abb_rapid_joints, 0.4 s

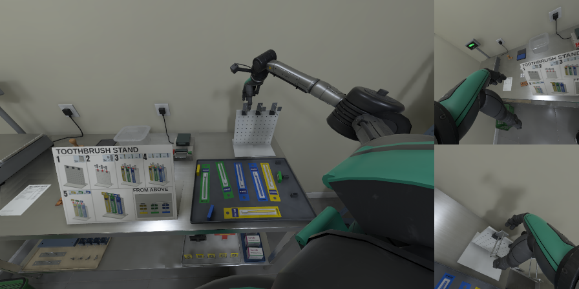R joints 83 64 -71 68 -118 69 -147, 584 -529 309, -1 -1 -100, 87 -49 0, 84, tips 15 -3 124, 24 96 125, 6 96 125, -10 41 65, -22 39 58. L joints 78 58 -35 107 69 -107 34, 459 292 485, 0 1 -100, -100 0 0, 96, tips 15 12 123, 21 -106 124, 4 -106 125, -13 -107 122, -28 -104 102. Torso joints 431. Base. Head -31 39. Camera 75 -45 602, 66 -41 -63, -52 -85 0
T_ROB_R: MoveAbsJ [83.2,64.4,-71.0,67.8,-117.5,69.2,-147.0], vmax, fine, tool0;
T_ROB_R: g_MoveTo 84.4;
T_ROB_R: Set_thumb [15.0,-3.2,124.3];
T_ROB_R: Set_index [23.7,96.3,125.2];
T_ROB_R: Set_middle [6.0,96.2,124.9];
T_ROB_R: Set_ring [-10.3,40.6,64.9];
T_ROB_R: Set_little [-21.8,39.0,58.0];
T_ROB_L: MoveAbsJ [78.2,57.9,-34.7,106.8,69.4,-106.7,33.7], vmax, fine, tool0;
T_ROB_L: g_MoveTo 96.0;
T_ROB_L: Set_thumb [15.1,12.0,123.1];
T_ROB_L: Set_index [21.1,-105.7,124.2];
T_ROB_L: Set_middle [4.0,-106.2,125.3];
T_ROB_L: Set_ring [-12.5,-106.9,121.5];
T_ROB_L: Set_little [-28.1,-104.4,102.2];
Set_torso [431.2];
Set_base [0.0,0.0,0.0];
Set_head [-31.4,39.0];

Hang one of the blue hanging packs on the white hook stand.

T_ROB_R: MoveAbsJ [86.0,67.7,-69.5,74.6,-117.2,75.2,-145.5], vmax, fine, tool0;
T_ROB_R: g_MoveTo 85.0;
T_ROB_R: Set_thumb [15.1,-3.8,124.3];
T_ROB_R: Set_index [23.7,96.5,125.1];
T_ROB_R: Set_middle [6.0,96.4,124.9];
T_ROB_R: Set_ring [-10.3,40.6,66.4];
T_ROB_R: Set_little [-20.9,39.0,59.5];
